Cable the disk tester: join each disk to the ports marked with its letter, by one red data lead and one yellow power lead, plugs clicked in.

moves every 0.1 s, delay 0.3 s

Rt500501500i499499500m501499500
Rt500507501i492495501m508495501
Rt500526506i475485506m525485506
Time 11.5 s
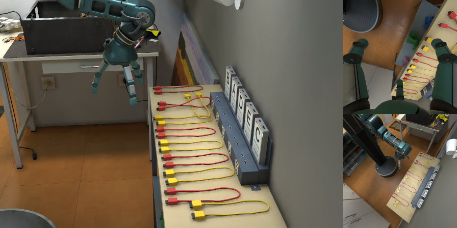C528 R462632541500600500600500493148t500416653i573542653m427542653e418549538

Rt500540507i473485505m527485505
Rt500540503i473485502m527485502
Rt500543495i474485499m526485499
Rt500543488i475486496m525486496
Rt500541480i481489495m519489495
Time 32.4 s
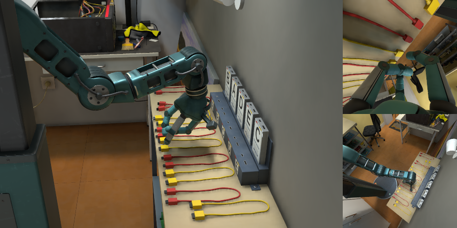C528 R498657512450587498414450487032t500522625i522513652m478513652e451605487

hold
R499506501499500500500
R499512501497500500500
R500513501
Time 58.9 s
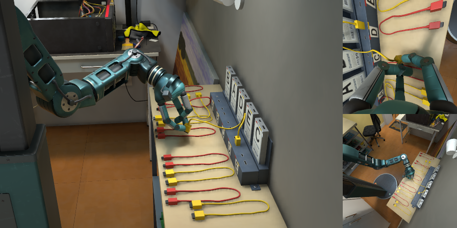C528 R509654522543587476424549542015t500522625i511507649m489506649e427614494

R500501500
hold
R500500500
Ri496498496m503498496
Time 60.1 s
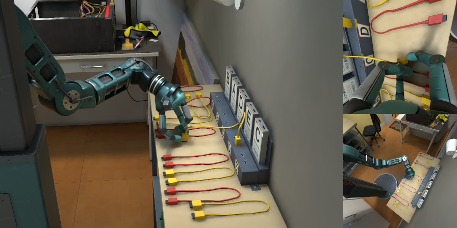C528 R509660523542587476424549543036t500522624i524514648m476514647e428613495

Ri499499501
hold
hold
hold
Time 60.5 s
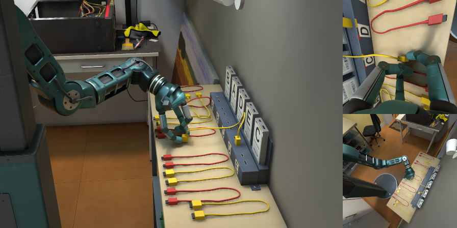C528 R509660523542587476424549543033t500522625i523513652m478513652e428613495

R499496501
R497491502
R495483503
R494476502
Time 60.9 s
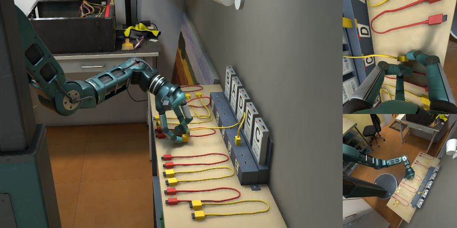C528 R509660523542587476424549543032t500522624i522513652m478513652e428613495

R495471502
R497471502
R499481501
R499493500
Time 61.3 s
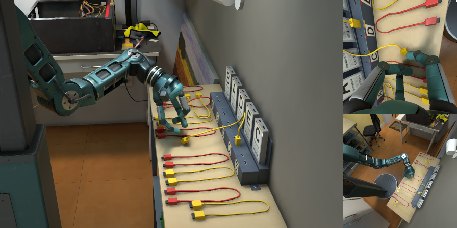C528 R507652524542587476424549543032t500522624i522513652m478513652e427614495

hold
hold
R500497500502504501500
R501493500503508502500
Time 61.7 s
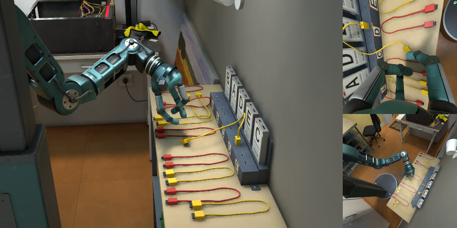C528 R506645524542587476424548543032t500522625i522513652m478513652e427613496

R500491502504511504500
R499495505504513505500
R499507505505515505500
R500520502505515505500
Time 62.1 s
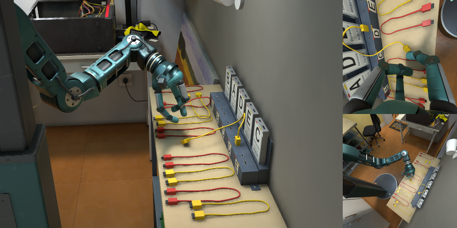C528 R506643524539589475427546550032t500522624i522513652m478513652e428612497

R502525497505515505500
R505524492505515505500
R506519490505514505500
R506513490505513505500
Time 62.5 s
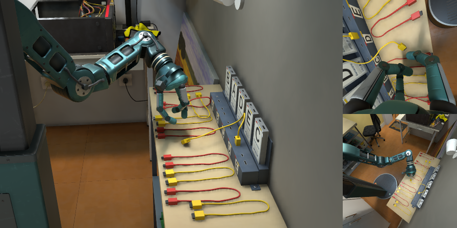C528 R506648525527593475436537568032t500522625i522513652m478513652e434608502

R504508492503510504500
R502505495502507503500
hold
hold
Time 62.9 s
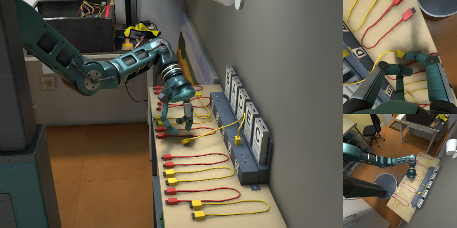C528 R508655521515596477449527582032t500522624i522513652m478513652e441604504

hold
R502504495502500501500
R505508491505499503500
R505509490
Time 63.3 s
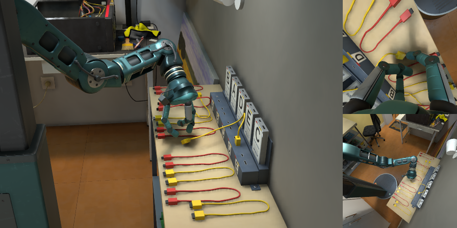C528 R508656521512597478452525584032t500522625i522513652m478513652e444602504

R504507493
R502506496
R501504498
hold
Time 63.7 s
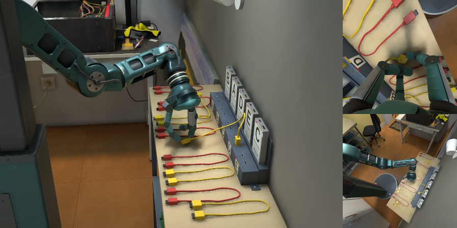C528 R509659518510598482451520585032t500522624i522513652m478513652e444603501

hold
hold
Ri487492499m514492498
Ri479488490m521488490
Ri478488488m521488489
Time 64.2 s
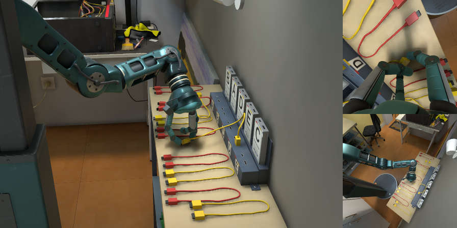C528 R510661517510598482451520585032t500522624i522513652m478513652e444603500

Ri478487486m522487486
Ri478487486m522488486
hold
hold
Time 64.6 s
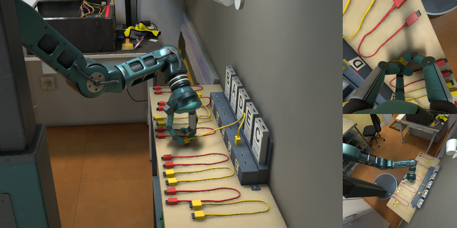C528 R510661517510598482451520585022t500522625i516509651m485509651e444603500

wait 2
R501496500
R501492500500498499500
R504485501498494495500
R506479502496490492500
R510474504495487490500
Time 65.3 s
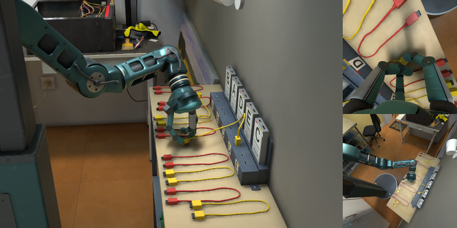C528 R510660517510598482451520585021t500522625i516509651m485509651e444603500

R513474504494486490500
R515474504494486489500
R516475504495486489500
R517476504495486489500
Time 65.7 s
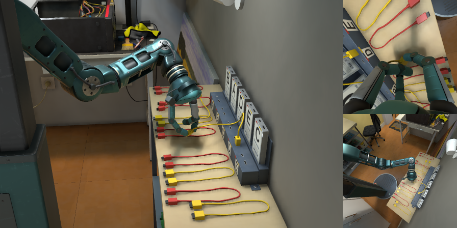C528 R513652517522595480443529577022t500522624i516509651m485509651e441606499

R518477505495486489500
R519477505494486489500
R519478504494485489500
R520479504495485489500
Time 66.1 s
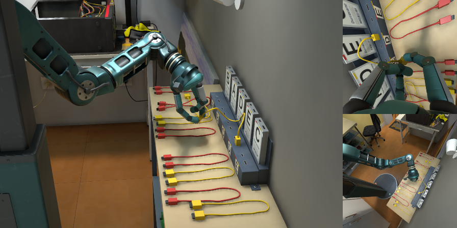C528 R520641519540589479434544561021t500522625i516509651m485509651e437608498

R520479504495486489500
R521480504495486489500
R522481504495486489500
R522482504495486489500
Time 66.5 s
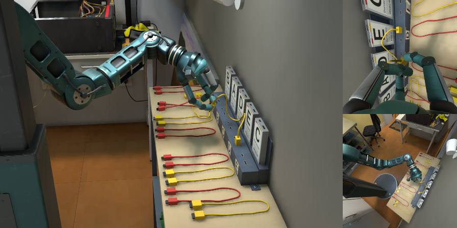C528 R529631521558580482431559542022t500522624i516509651m485509651e436610496

R523483504495485489500
R523487504495485489500
R523490504495486489500
R519497503495486489500
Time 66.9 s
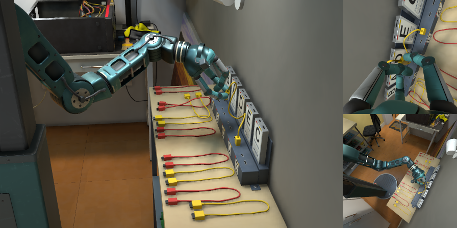C528 R538624523570570488434571525021t500522625i516509651m485509651e436611493

R514502502495486489500
R508506501497490493500
R504505501499494496500
hold
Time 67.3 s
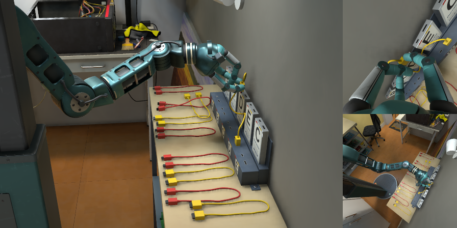C528 R548618525582558499443582506022t500522624i516509651m485509651e437612489

hold
hold
hold
R499501502494501500500
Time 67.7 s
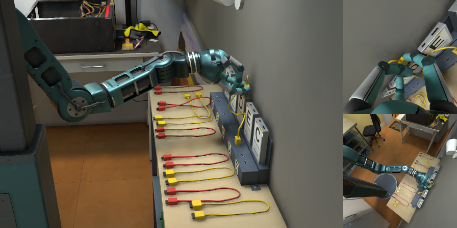C528 R551620525586550508450587496022t500522624i516509651m485509651e436613487

R498503503488503500500
R499504502
R500504501
R501503501502500501500
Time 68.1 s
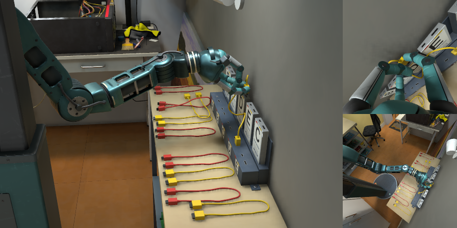C528 R551620526586550504450586492021t500522625i516509651m485509651e436613487

R501502501505500501500
R501503499510500501500
R501503497513500501500
R501504498
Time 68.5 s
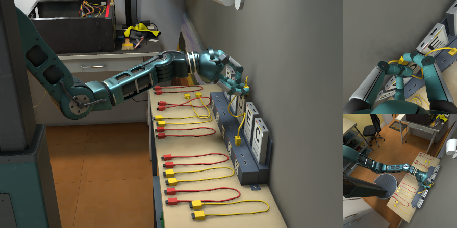C528 R551622526586551501449586490022t500522624i516509651m485509651e437612488

R501506499501500501500
R501508500498500501500
R501510500497500500500
R502511500
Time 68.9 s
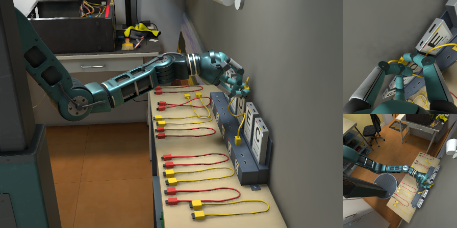C528 R551622525586551507449586500021t500522625i516509651m485508651e436613487

R504512500499500501500
R504512500
R502512500
R500510500
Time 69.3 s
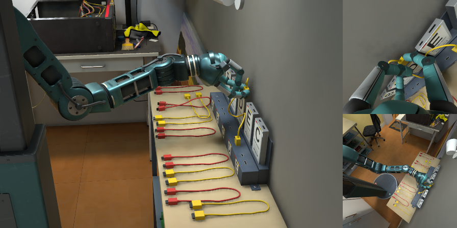C528 R551623525586550506450587498021t500522624i516509651m486508650e437612487

R499510500
hold
hold
R502510500
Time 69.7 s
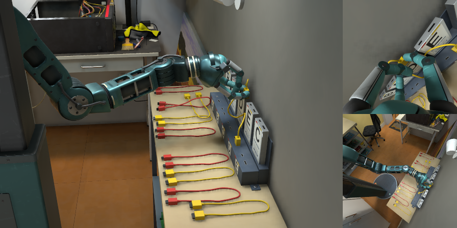C528 R551624526586550506450586498021t500522624i515509651m486508650e437612488

R504510500
hold
hold
R502510500
R501510500
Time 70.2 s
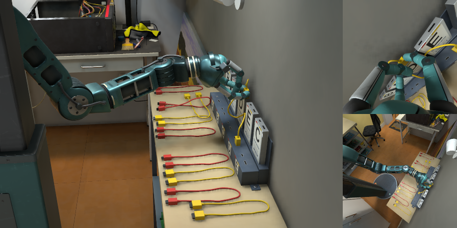C528 R551624526586550506450586498021t500522625i515509651m486508650e437612488

R501507500
R501505500
R501502500
R500500500
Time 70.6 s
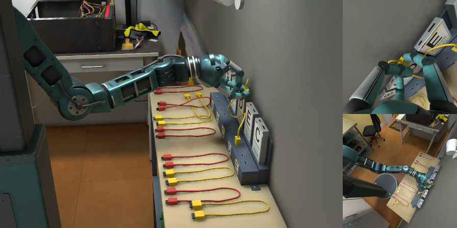C528 R551624526586550506450586498021t500522624i515509651m486508650e437612488

hold
hold
Ri496498497m504498497
Ri510506500m488507499
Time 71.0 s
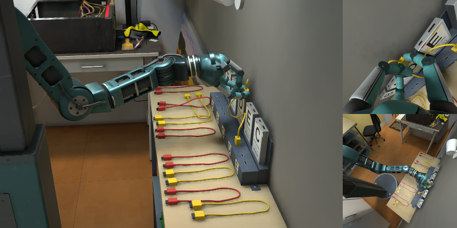C528 R551623526586551506449586498021t500522625i516509651m485508650e436613487

Ri512507499m489506498
Ri513507499m489506497
Ri503502501m497502501
Ri496498502m502499504
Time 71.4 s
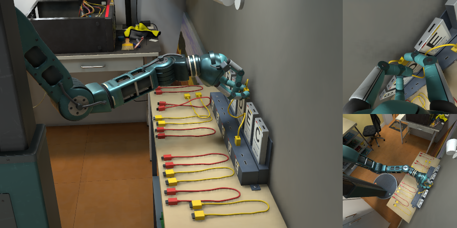C528 R551624526586551506449586498028t500522624i520511651m481511649e436613487

Ri493496502m504498504
hold
Rm502499501
hold
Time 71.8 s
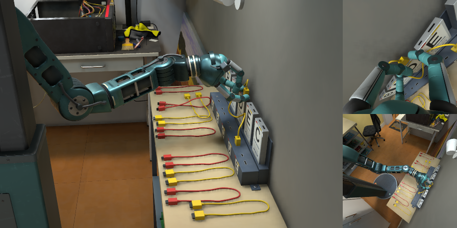C528 R551624525586551506449586498036t500522624i525514652m476514651e436613487

hold
R497499499
R492498499500500501500
R485497499500500505500
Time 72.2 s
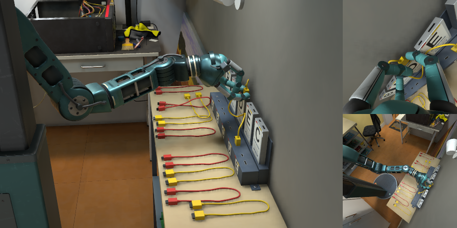C528 R551624526586551506449586498030t500522625i521512652m479512652e436613487

R479497499500500509500
R475500500499500514500
R473503501498500518500
R472507501498499519500
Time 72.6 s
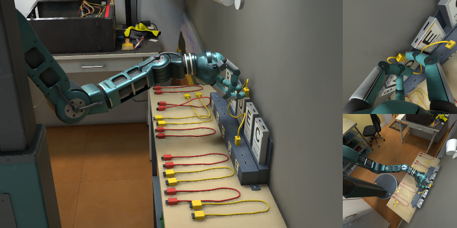C528 R547623525583555506445583498030t500522624i521512652m479512652e434614486

R472509502498499520500
R473510502498499520500
R474510503499499520500
R475513502499500519500
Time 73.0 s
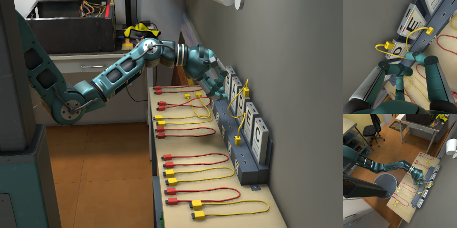C528 R535625525567574505426567496030t500522625i521512652m479512652e431615486

R475513502499500519500
R476514502498500520500
R476515503498500520500
R477517503499499520500
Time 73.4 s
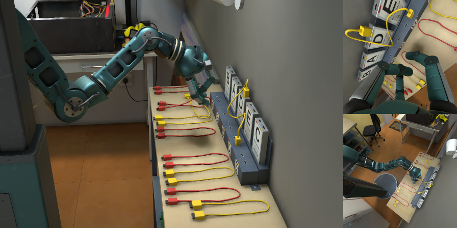C528 R523631526544590504410544495030t500522624i521512652m479512652e433614488

R477518502499499519500
R477518502499500519500
R478520502499500519500
R479522502498500520500
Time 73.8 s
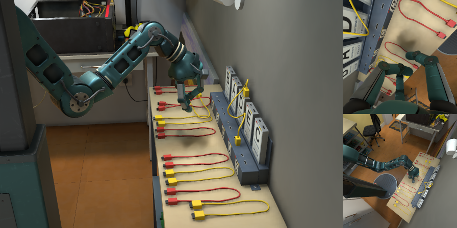C528 R512638528516599503402517494030t500522625i521512652m479512652e436612490

R480523502498500520500
R482523502499500519500
R485524502499500519500
R490522501499499519500
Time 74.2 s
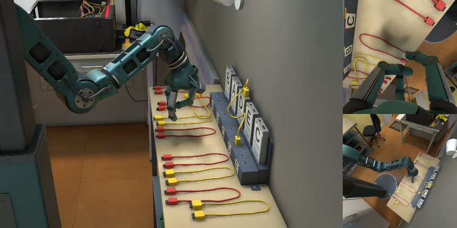C528 R502646529488599501401488493030t500522624i521512652m479512652e439610492

R494519501499499518500
R498513501499500513500
R500508500500500508500
hold
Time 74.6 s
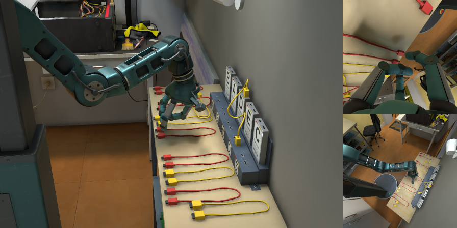C528 R496655529464593500407464493030t500522624i521512652m479512652e445606494

R500501500500500501500
hold
hold
R500500500i498499500m502499500
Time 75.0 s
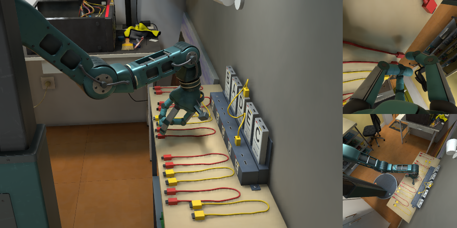C528 R495659529451587499413451493030t500522625i521512652m479512652e451602495

hold
hold
hold
hold
hold
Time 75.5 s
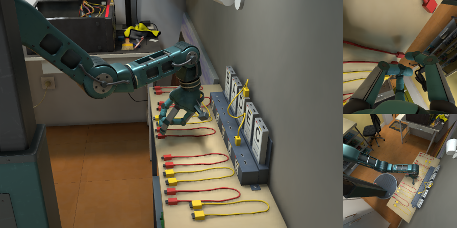C528 R495659530451587499413451493028t500522624i519511652m481511652e451601495

hold
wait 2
R499506501499500499500
R499511501497499499500
R499513501
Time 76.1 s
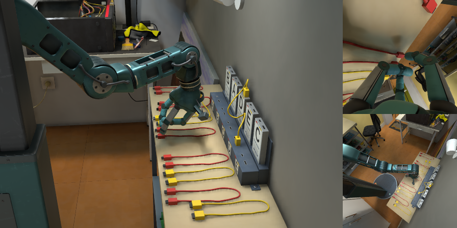C528 R495659529451587499413451493027t500522624i519511652m481511652e451601495

R501510501
R500507500
R500504500
hold
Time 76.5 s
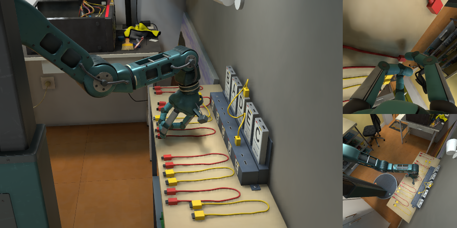C528 R495663530452587496413452494027t500522625i519511652m481511652e451601496

hold
hold
Ri491495500m508495500
Ri479488488m521488488
Ri478487487m522487487
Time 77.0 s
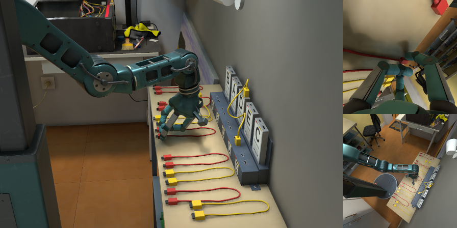C528 R495665530452588496413452494027t500522624i519511652m481511652e451601496

Ri478488485m522488485
Ri479488485m521488485
hold
hold
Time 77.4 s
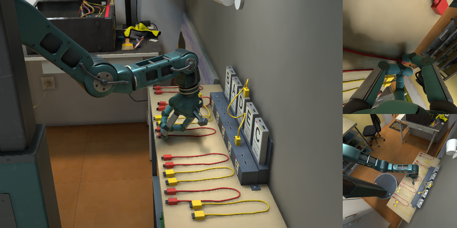C528 R495665530452588496413452494017t500522624i512507651m488507650e451601496

hold
hold
hold
R500496500501500499500
R500490500501500498500
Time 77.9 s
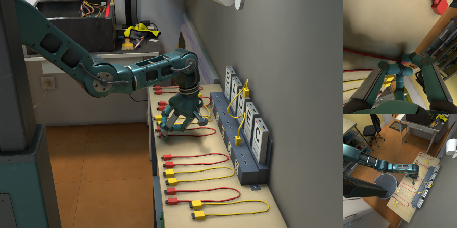C528 R495665530452588496413452494017t500522625i512507650m488507650e451601496

R500481500502500493500
R499472500503500489500
R497466499503499485500
R497463499503499483500
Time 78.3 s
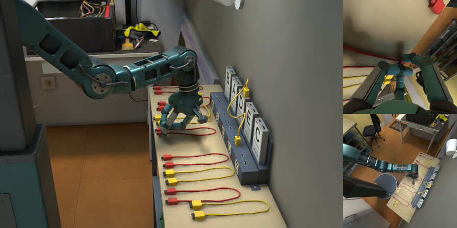C528 R495662530454589497411454493017t500522624i512507650m488507650e450602496

R497462500502499482500
R497462500502500482500
R498463500502500482500
R498463500502500482500
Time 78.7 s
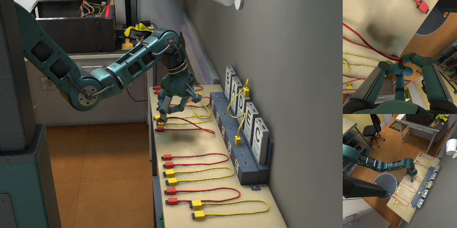C528 R495648530476597501403476491017t500522625i512507650m488507650e441609493

R498463500501500482500
R498463499501500482500
R498464499501500482500
R499464500501500482500
